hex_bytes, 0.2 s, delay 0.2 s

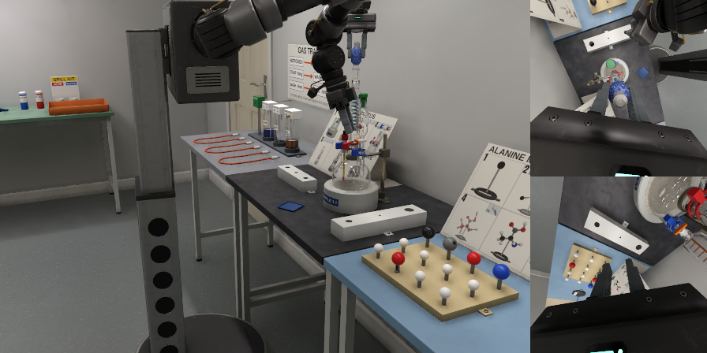R 245 292 1400, 31 94 -13, 38 0 93, 26. L 287 90 1574, -3 97 -25, -99 0 13, 30. Base. Camera 601, 0 30 95, 100 1 0

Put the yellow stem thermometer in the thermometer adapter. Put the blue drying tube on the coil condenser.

800800800800800800C3F7D57FC886800800800C69800800800
